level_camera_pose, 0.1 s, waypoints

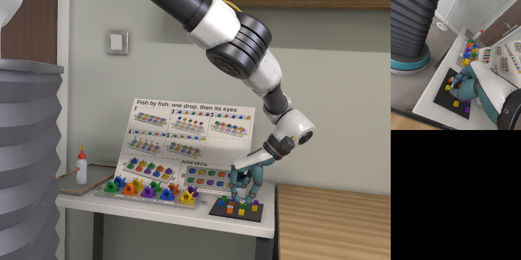R 140 287 883, -5 100 1, -97 -5 23, 4, tips 15 33 125, 15 61 125, 6 44 71, -10 40 63, -22 40 57. Base. Camera 336, 1 13 99, 100 -6 0
R535572471495600501403495523004t500500500i500500500m500500500r500500500l500500500 B500500500

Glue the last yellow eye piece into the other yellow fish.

R532571472495600500403495524000t500503499i500497499r500500501
